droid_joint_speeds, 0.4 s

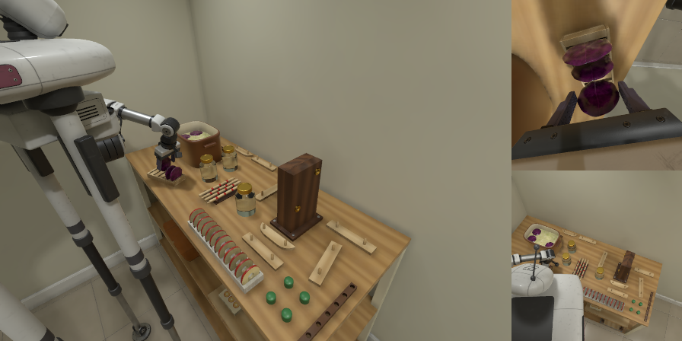R joints -71 102 104 142 104 95 22, 544 106 894, 3 42 -91, -100 7 0, 76. Torso joints 665. Base. Camera -151 -748 1456, 75 40 -53, 44 -90 -4

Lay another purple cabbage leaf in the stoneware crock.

[-0.16, 0.11, -0.71, -0.33, -0.66, 0.09, 0.25, 0.34, 0.002, 0.000, 0.000, 0.000]
